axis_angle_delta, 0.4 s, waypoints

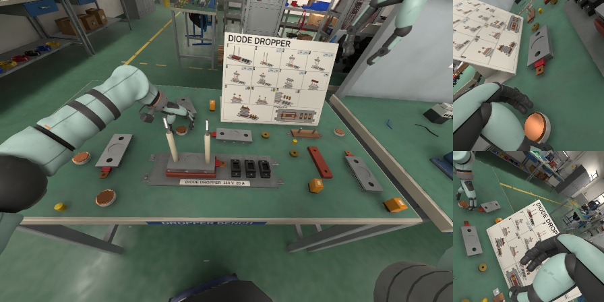R 469 -370 321, 0 0 -100, 98 21 0, 32, tips 13 17 105, 20 62 105, 5 62 105. L 669 -26 17, 0 0 -100, -25 97 0, 56, tips 13 -6 104, 20 -74 105, 6 -75 105. Base. Camera 236 -29 395, 60 -25 -76, -29 -95 9

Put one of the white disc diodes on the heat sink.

right position: 0.1 0.0 0.0; rotation: -0.26 0.12 -0.96 0.6; gripper: 3.3; thumb: 0.0 -0.1 0.0
left position: 0.0 0.0 -0.2; rotation: 0.03 -0.07 1.00 0.4; gripper: 4.7; thumb: 0.0 -0.5 0.0; index: 0.0 0.5 0.0; middle: 0.0 0.5 0.0
